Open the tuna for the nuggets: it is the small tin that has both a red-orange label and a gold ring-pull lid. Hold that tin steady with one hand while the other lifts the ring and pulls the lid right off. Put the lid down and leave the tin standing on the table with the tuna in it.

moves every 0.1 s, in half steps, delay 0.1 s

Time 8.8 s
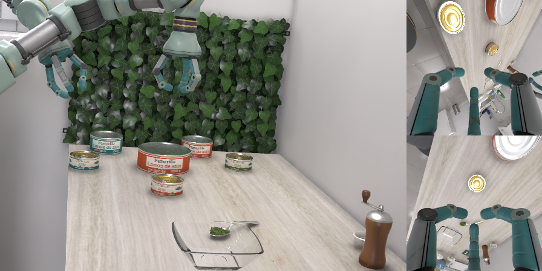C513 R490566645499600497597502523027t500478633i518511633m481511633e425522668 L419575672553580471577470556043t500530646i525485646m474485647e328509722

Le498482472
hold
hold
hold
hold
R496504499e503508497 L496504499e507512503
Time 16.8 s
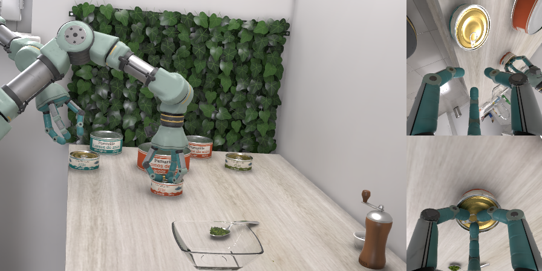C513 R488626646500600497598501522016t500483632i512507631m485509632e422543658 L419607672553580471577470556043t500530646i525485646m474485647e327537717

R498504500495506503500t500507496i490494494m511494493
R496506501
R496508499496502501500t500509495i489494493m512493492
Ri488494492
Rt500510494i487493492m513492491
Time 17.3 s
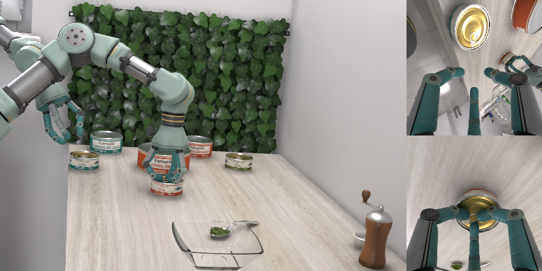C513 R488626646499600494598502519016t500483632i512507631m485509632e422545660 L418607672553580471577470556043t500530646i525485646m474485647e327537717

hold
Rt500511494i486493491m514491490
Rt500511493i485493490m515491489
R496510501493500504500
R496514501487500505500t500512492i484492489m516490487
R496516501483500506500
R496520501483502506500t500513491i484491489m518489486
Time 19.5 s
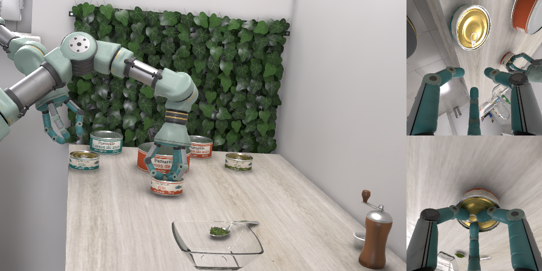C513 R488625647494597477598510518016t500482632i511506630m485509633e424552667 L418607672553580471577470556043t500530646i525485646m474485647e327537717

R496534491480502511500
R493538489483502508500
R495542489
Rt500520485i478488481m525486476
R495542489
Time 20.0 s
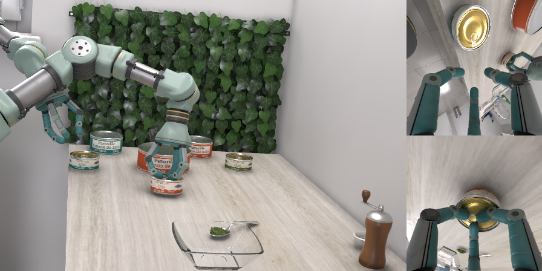C513 R488625647493596471598513518016t500482633i511506629m484508633e424554669 L418607672553580471577470556043t500530646i525485646m474485647e327537717

hold
hold
hold
R496542491484502510500
R495540489482502510500i485490488m528487474
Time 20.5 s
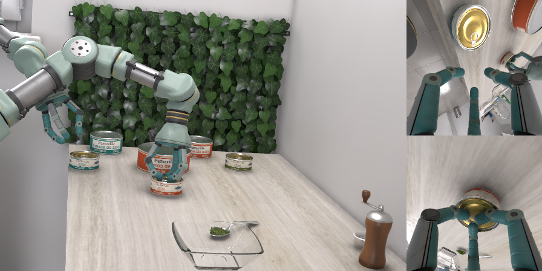C513 R488625647492596472598513518012t500484632i505504625m482507635e424554669 L418607672553580471577470556043t500530646i525485646m474485647e327537717

R497534488483502508500t500514491i493495499m518487485
Rt500511496i500501512m513489491
Ri500501510m514489489
Rt500512494i499501508m515488488
R497528488497500505500t500513494i498500507m515488487
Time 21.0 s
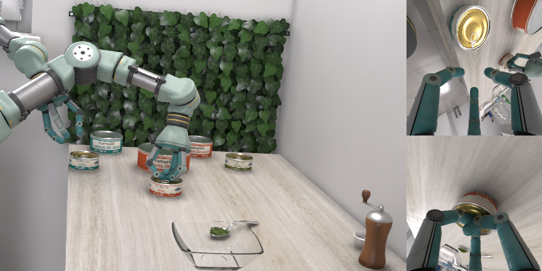C513 R487627647490593465597516516000t500493626i491494613m496505626e425558671 L418607672553580471577470556043t500530646i525485646m474485647e327537717

R497526488t500513493
R497516488i498500506m516488486
R497506488501502504500t500497506i513508519m496499507
R498494490503502503500t500499505m498498506e506492488
R498486490504502501500t500492504i521513517m491502505
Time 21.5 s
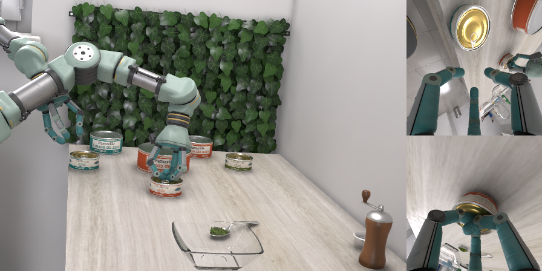C513 R487626647489593464597517516000t500493629i491494615m497505628e425558671 L418607672553580471577470556043t500530646i525485646m474485647e327537717

R497480495506500499500t500487502i524515514m485505503
R497476497509500496500t500488500
R494476501517500494500i519512507
R496482499525500492500 L496496501500500500500
R495488497530500489500i504503501
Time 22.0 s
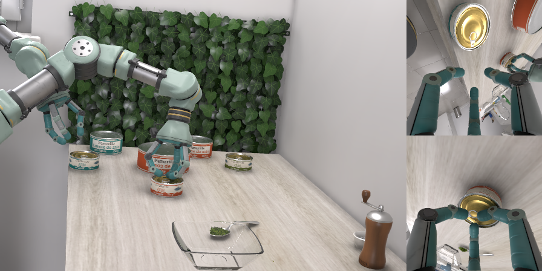C513 R488623646490595471597515517023t500479633i515508632m482510633e424553668 L419607672553580471577470556043t500530646i525485646m474485647e327537717

R497494495530500489500e493460459 L497498497
R495498497528500489500i499499500
R495498497526500490500
R493498497517500494500
hold
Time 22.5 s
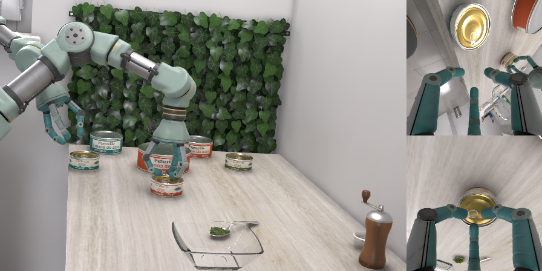C513 R488622646498600493598503519027t500478633i519511633m481510633e421543659 L419607672552580471577470556043t500530646i525485646m474485647e327537717

R496498501502500500500
R498498500
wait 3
R498496498
R498496498 L496498501
hold
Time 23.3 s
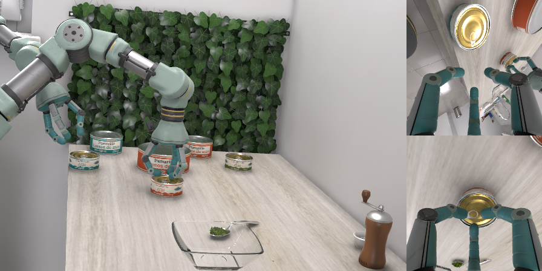C513 R487622646499600497598501519027t500478633i519511633m481510633e421542658 L419607672552580471577470556043t500530646i525485646m474485647e327537717

R498496498
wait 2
R495504497
R495510495
R495514495
R498514498
R498512500
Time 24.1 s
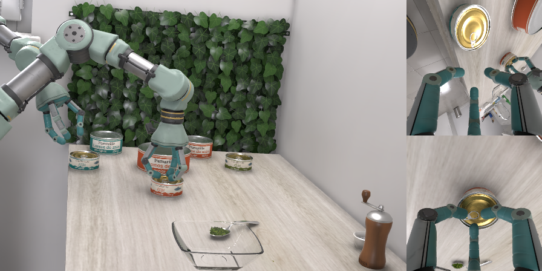C513 R487624645499600497598501519027t500478633i519511633m481510633e421542658 L419608672552580471577470556043t500530646i525485646m474485647e327537717

R498510500
hold
hold
hold
Rt500504501i497498501m504498500
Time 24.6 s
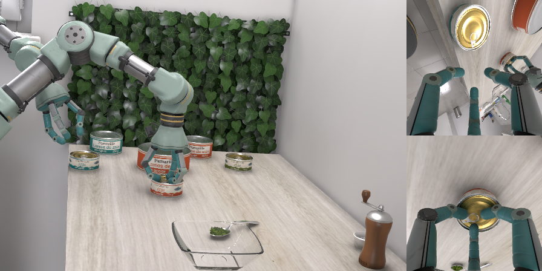C513 R487626645499600497598501519026t500479632i518510632m481510633e422543658 L418607672553580471577470556043t500530646i525485646m474485647e327537717

Ri496498501m505498500
Rt500504501m505498500
Rt500504500i496498501m505498500
Rt500499500i496498501m501500500
Ri496497500
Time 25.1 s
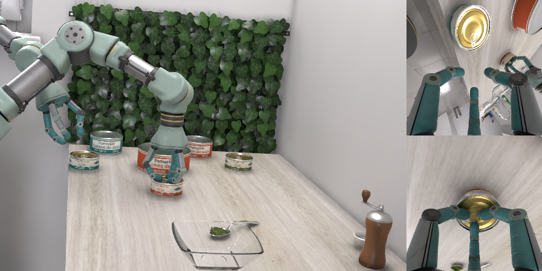C513 R487625646499600497598501519018t500483633i514508633m485509633e422543658 L418607672553580471577470556043t500530646i525485646m474485647e327537717

Ri495497500
hold
Rt500504498i496498497m505497497
Rt500512493i487493489m515492489
Rt500518487i479488480m523487479
Rt500520485i476486476m526485476
hold
Ri476486477
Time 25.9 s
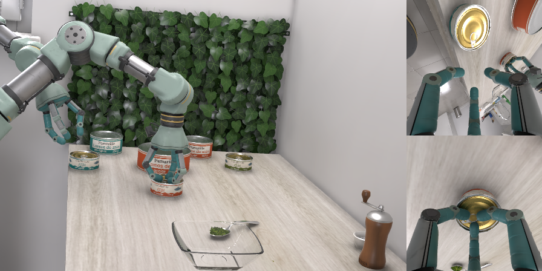C513 R488626646500600497598501519016t500483632i512507632m485509633e422543658 L419608672552580471577470556043t500530646i525485646m474485647e327537717

hold
Rm525485476
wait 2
R498502498497500503500
R498502498495500503500
R498504498
R498506498494500501500
hold
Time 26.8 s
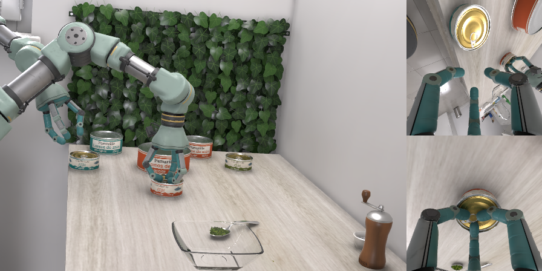C513 R488626646499600495598502519016t500483632i512507632m485509633e422544659 L418607672553580471577470556043t500530646i525485646m474485647e327537717

hold
hold
hold
Ri476487478
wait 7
R498510498493500504500
R498512498487500505500e510524518
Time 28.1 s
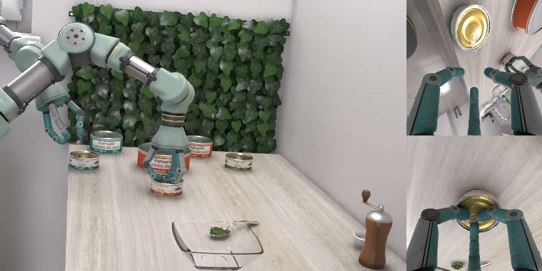C513 R488626646499600494598503519016t500483632i512507632m485509633e422544660 L418607672553580471577470556043t500530646i525485646m474485647e327537717

R500516500481500506500e512532524
R500518500481500506500
hold
hold
hold
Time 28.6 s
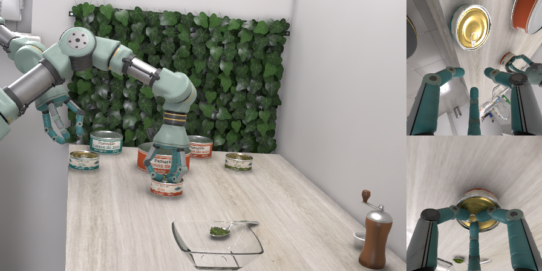C513 R488626646496599486598507519015t500483632i511506630m485509633e423548662 L418607672553580471577470556043t500530646i525485646m474485647e327537717

R500522498489500505500
R500522498483500508500
R500522498477500509500
R499524496477502509500
hold
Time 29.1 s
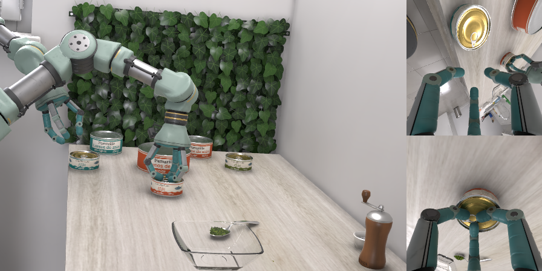C513 R488625646494598480598510519015t500483633i511506630m485508633e424550664 L418607672553580471577470556043t500530646i525485646m474485647e327537717

hold
hold
R496528493485502507500
R496528493479502509500
R496530491477502509500
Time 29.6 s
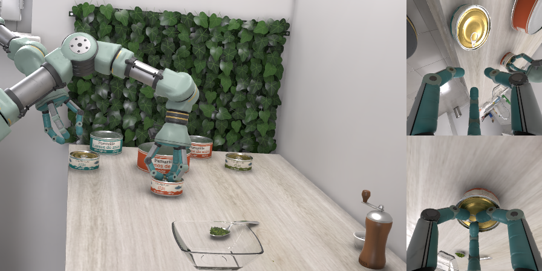C513 R488625646493597476598511518015t500483633i511506629m485508633e424551666 L418607672553580471577470556043t500530646i525485646m474485647e327537717

R498532490477500509500i478488481
hold
hold
Ri480489484
hold
hold
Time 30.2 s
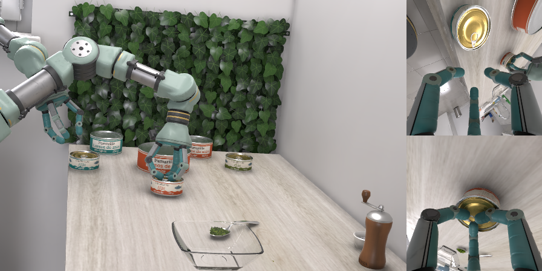C513 R488625646492595470597514518013t500483633i509505627m485507634e425554668 L418607672553580471577470556043t500530646i525485646m474485647e327537717

R497534488
R497538488
hold
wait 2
R497524488t500514492i493496499m517486484
Rt500511495i499500510m515489489
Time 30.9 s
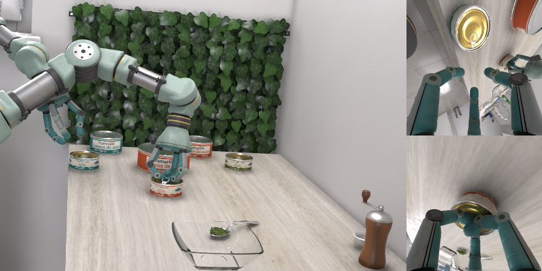C513 R488627646491594468597516517000t500492625i493495611m496505625e425556669 L418608672553580471577470556043t500530646i525485646m474485647e327537717

R496516491
R496510491497502505500t500512494i498500507m516488487
R494500491499502504500t500513492i497499505m517488485
R494490491501502504500t500499505i512507518m498498505
R492482494504500501500t500500505m499498505e500486490
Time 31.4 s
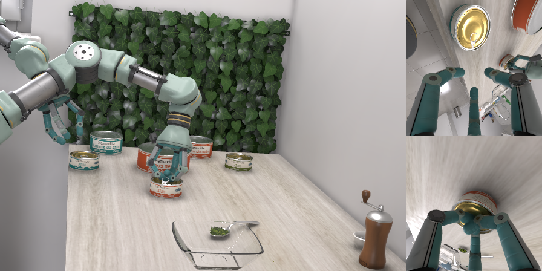C513 R488626645489594466597517517000t500493629i492494616m497505628e425557670 L418608672552580471577470556043t500530646i525485646m474485647e327537717

R493476495506500499500t500502503m500497504e497480486
R493474497509500496500t500497500i517511513m494500501
R494476499515500495500t500488499i523513511m488504499
R496480499521500493500t500487499i523513510m487505498
R495488495526500490500t500492498i517510505 L498498498
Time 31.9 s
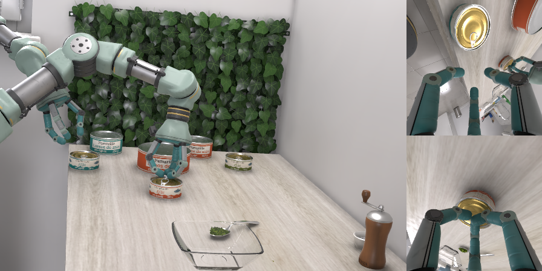C513 R487622645491596474597514518010t500484634i507504630m487508634e423551667 L419607672552580471577470556043t500530646i525485646m474485647e327537717

R494494491528502489500
R493498489528508489500
R493500489526512490500e497472462
R494500491517510492500
hold
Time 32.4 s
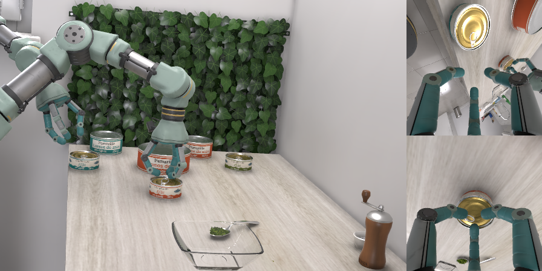C513 R487622644498600495599503515027t500478632i519511632m481511633e421543659 L419608672552580471577470556043t500530646i525485646m474485647e327537717

R498498500502502500500
R498496500
hold
R497496497502498500500
R497496488511490495500
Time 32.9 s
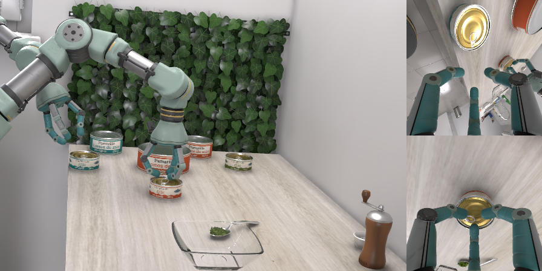C513 R487622644499600497599502513027t500478632i519511632m481511633e421542657 L419608672552580471577470556043t500530646i525485646m474485647e327537717

R498496482523482491500
R496496480532484489500
R495500487534492488500e502468420
R497502495532498489500
R498506498529500491500
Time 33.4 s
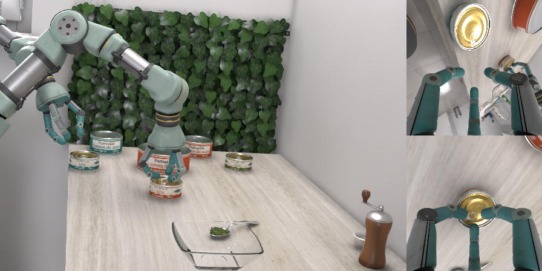C513 R487622641505599516597492521027t500478632i519511632m481511633e420536646 L419608672552580471577470556043t500530646i525485646m474485647e327537717

R498506498519500494500
R496506499
hold
hold
hold
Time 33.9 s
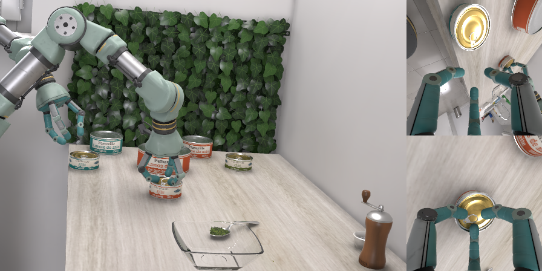C513 R487624641508596527597486520027t500478632i519511632m481511633e421533637 L419608672552580471577470556043t500530646i525485646m474485647e327537717

R498498498
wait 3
R498494498
R495494497t500505500i497498500m504498500
Rt500506500i496498500m504497500
R495496497i496498500m504497500
Rt500504500i496498500m500499500
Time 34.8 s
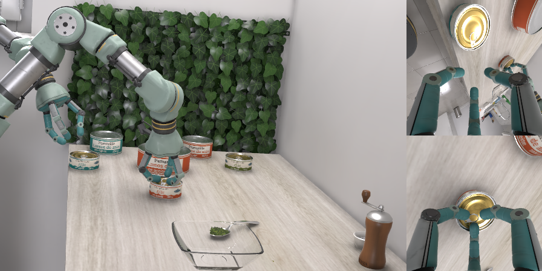C513 R487624641508596527597486520020t500483633i516509632m484509633e420533637 L419608672552580471577470556043t500530646i525485646m474485647e327537717

Rt500498500i496498500
Ri496498501m499501500
Ri498499500
Rt500508495i491495493m511494493
Rt500516490i483490484m520489484
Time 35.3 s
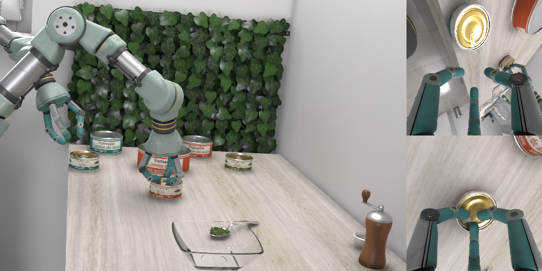C513 R487624641508596527597486520018t500482633i512507633m484509633e420533637 L419608672552580471577470556043t500530646i525485646m474485647e327537717

Rt500521485i478487476m525485476
Rt500517489i480488481m522487481
Rt500511495i486492489m515491489
Rt500511494i485492488m516491488
Rt500499505i501501505m499501505
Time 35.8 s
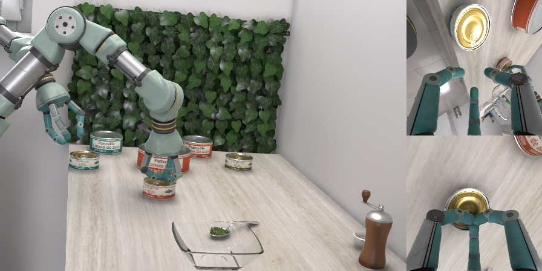C513 R487623641508596527597486520000t500492628i505503628m493504628e420533637 L419608672552580471577470556043t500530646i525485646m474485647e327537717

Rt500500504i500500504m500500504
Rt500501503i499500503m501499503
Rt500503501i498498501m503498501
Ri498499499m503498499
R498494498t500501498m502499498
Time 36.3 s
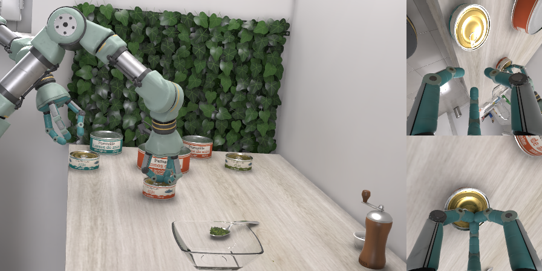C513 R487624641508596527597486520000t500492634i506504633m493504634e421533637 L419608672552580471577470556043t500530646i525485646m474485647e327537717

R498486498t500497498i502501498m498501498
R496480499496500501500t500491499i508504499m493504499
R492478500486500503500t500488501i512506500m489506500
R488484501477500507500t500490501i510506501
R484492500469500509500
R481498498466500512500e499524568
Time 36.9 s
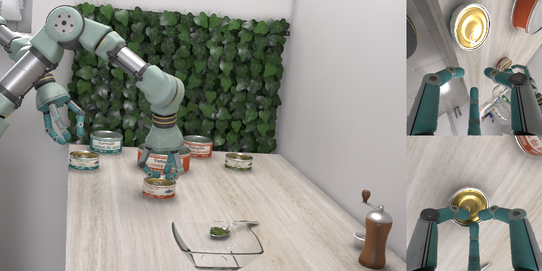C513 R486621640506598520597489521021t500481633i516509632m484509632e419533641 L419608672552580471577470556043t500530646i525485646m474485647e327537717

R481502496468500511500
R485502495473500508500
R489502496482500504500
hold
hold
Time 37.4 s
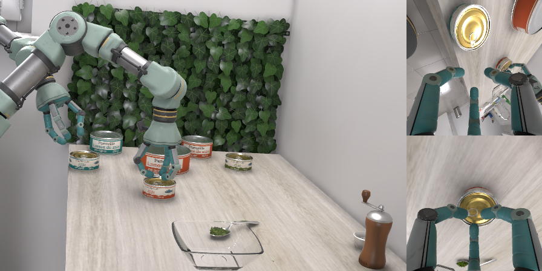C513 R483622639499600498598501522026t500479633i518511633m481510633e418537654 L419608672552580471577470556043t500530646i525485646m474485647e327537717

hold
R495504497500516502500
R493510497500528502500
R495516497500526500500
R496516499
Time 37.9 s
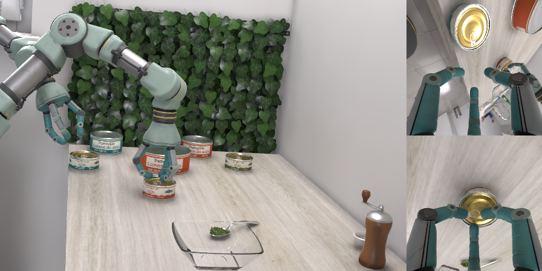C513 R482623639498600497599502514026t500479633i518511633m481510633e419539656 L419608672552580471577470556043t500530646i525485646m474485647e327537717

R496514499500504500500
R496510499e509506496
Re507504494
hold
Ri501500501
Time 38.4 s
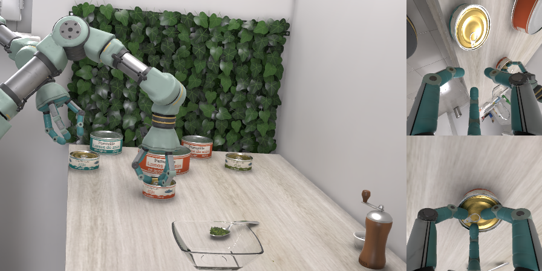C513 R482626639498600497600502508026t500479632i518511632m481510633e419540657 L419608672553580471577470556043t500530646i525485646m474485647e327537717

Rt500499501
hold
Rt500504501i497498501m504498500
Ri497497501
Rt500504500i496497500m505498500
Rt500504500i496497501m502499500
Rt500504500m500501500
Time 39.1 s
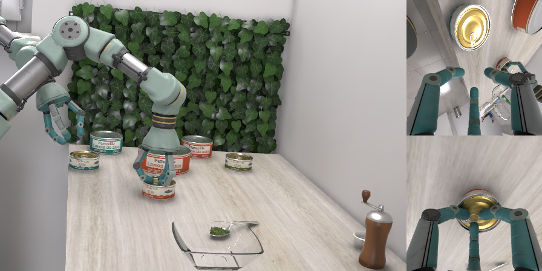C513 R482626639498600497600502508019t500483633i516509632m484509633e419540657 L419608672552580471577470556043t500530646i525485646m474485647e327537717

Rt500499500i496498501m499500500
Rt500502498i496497498m505497497
Ri496497497m506496496
Rt500504498
Rm507496497
Rt500505497i495497497m508496496
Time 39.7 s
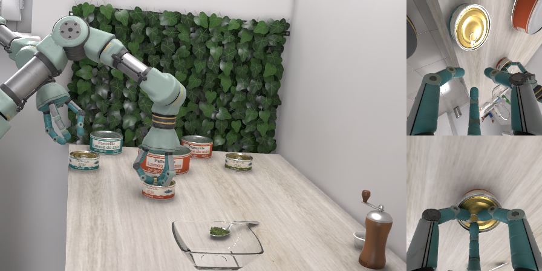C513 R482626639498600497600502508016t500484633i513508632m485509632e419540657 L419608672552580471577470556043t500530646i525485646m474485647e327537717

Rm508495496
Rt500506497i494496496m509495495
hold
Rt500507496i492495495m510494494
R498502498498500500500m511493493
R498502498496500501500t500508495i491494494m512493493
R498504498495500503500
R498506498t500509495i489494493m513492492
R498506498497498503500t500509494m514492491
Rt500510493i488493492m514491490
